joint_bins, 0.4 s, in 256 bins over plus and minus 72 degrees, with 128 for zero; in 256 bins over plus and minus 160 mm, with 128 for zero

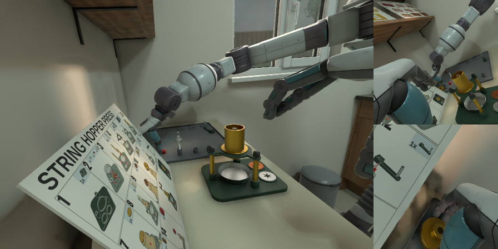R joints 95 35 -97 71 60 -41 40, 910 -187 24, 0 0 -100, 98 18 0, 78, tips 21 9 153, 34 107 155, 9 107 154. L joints -20 110 15 133 44 2 40, 535 192 234, 26 -36 -90, -51 73 -45, 119, tips 21 14 152, 30 -130 154, 6 -130 154. Torso joints 517. Base. Camera 742 435 344, -1 -95 -30, -100 4 -7

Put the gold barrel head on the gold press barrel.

128 128 128 128 128 128 128 154 128 131 128 128 124 128 128 124 128 128 128 128 128 128 128 128 255 128 128 128 128 128 128 128 128 128 128 128 128 128
